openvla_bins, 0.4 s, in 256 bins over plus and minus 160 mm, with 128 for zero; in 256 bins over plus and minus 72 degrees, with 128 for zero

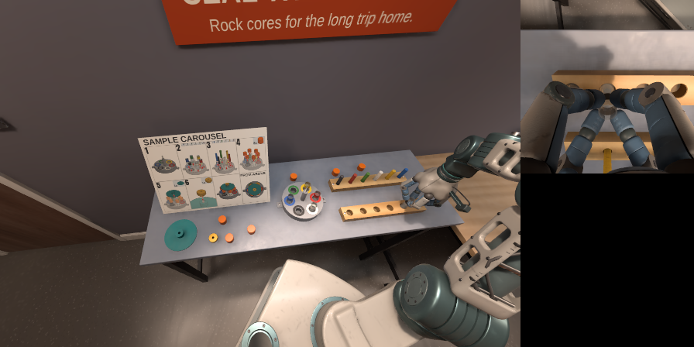R 554 95 705, 0 57 82, -79 -50 35, 16, tips 0 -17 156, 17 0 158, 0 18 157, -18 0 157. Base. Head 31 55. Camera 714, 0 -57 -82

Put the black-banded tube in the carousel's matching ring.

100 98 81 128 131 132 3 128 128 128 128 128 128 128 128 128 128 128 128 128 128 128 128 128
